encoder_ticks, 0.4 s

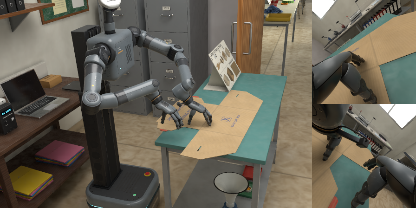R joints 15 60 -37 128 -163 77 -109, 454 -175 80, 8 -1 -100, 97 -22 8, 96, tips 17 -13 122, 29 106 123, 6 107 125, -18 107 121. L joints 63 26 -78 78 -151 70 -93, 572 -22 17, 2 1 -100, -99 -17 -2, 96, tips 17 13 122, 29 -106 123, 6 -107 124, -18 -107 121. Torso joints 686. Base. Camera 984 -1702 937, -34 84 -41, 94 34 -7
2217,2733,1630,3507,194,2926,811,96,17,-13,122,29,106,123,6,107,125,-18,107,121,2760,2344,1161,2941,334,2841,994,96,17,13,122,29,-106,123,6,-107,124,-18,-107,121,686,0,0,2048

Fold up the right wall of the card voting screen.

2218,2733,1630,3505,195,2926,810,96,17,-13,122,29,106,124,6,107,125,-18,107,121,2756,2343,1162,2931,348,2832,981,96,17,13,121,29,-106,124,6,-98,126,-18,-107,121,685,0,0,2048
